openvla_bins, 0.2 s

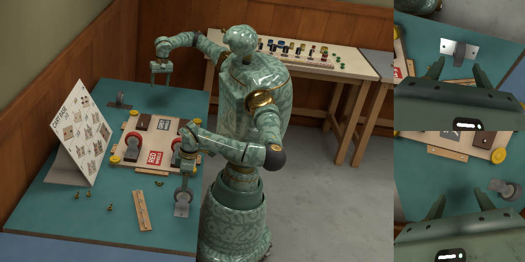R -192 -242 2182, -12 86 50, -92 9 -38, 68. L -43 190 1569, -11 86 51, -7 50 -86, 66. Base. Camera 1073, 12 -86 -50

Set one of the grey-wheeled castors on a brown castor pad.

128 128 128 128 128 128 158 127 138 135 128 127 128 153 128 128 128
